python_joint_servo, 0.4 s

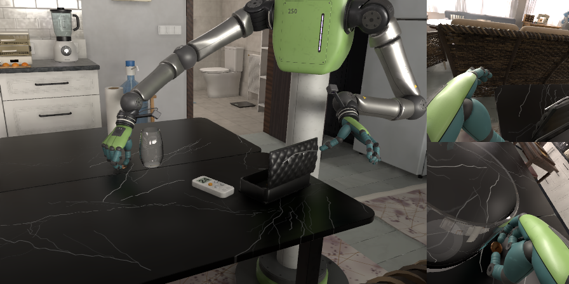R joints 56 34 -71 40 83 -32 -17, 706 -358 756, 0 0 -100, 97 25 0, 10, tips 18 29 107, 18 63 108, 6 44 67, -9 40 59, -21 40 54. L joints -14 28 -21 125 -34 -71 119, 454 270 860, 69 -17 -70, -36 -92 -13, 96, tips 15 32 111, 21 -125 111, 4 -126 112, -12 -126 109, -30 -122 87. Camera 1508 502 1223, -80 -51 -31, -54 84 2
right.servo_j([0.977, 0.593, -1.233, 0.700, 1.452, -0.564, -0.298])
right.gripper.move(0.010)
right.move_thumb(0.018, 0.029, 0.107)
right.move_index(0.018, 0.063, 0.108)
right.move_middle(0.006, 0.044, 0.067)
right.move_ring(-0.009, 0.040, 0.059)
right.move_little(-0.021, 0.040, 0.054)
left.servo_j([-0.242, 0.490, -0.368, 2.187, -0.595, -1.237, 2.081])
left.gripper.move(0.096)
left.move_thumb(0.015, 0.032, 0.111)
left.move_index(0.021, -0.125, 0.111)
left.move_middle(0.004, -0.126, 0.112)
left.move_ring(-0.012, -0.126, 0.109)
left.move_little(-0.030, -0.122, 0.087)

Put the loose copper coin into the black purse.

right.servo_j([0.983, 0.608, -1.239, 0.729, 1.435, -0.571, -0.269])
right.gripper.move(0.000)
right.move_thumb(0.017, 0.033, 0.105)
right.move_index(0.018, 0.058, 0.106)
right.move_middle(0.006, 0.045, 0.064)
right.move_ring(-0.010, 0.041, 0.058)
right.move_little(-0.021, 0.041, 0.052)
left.move_middle(0.004, -0.126, 0.113)
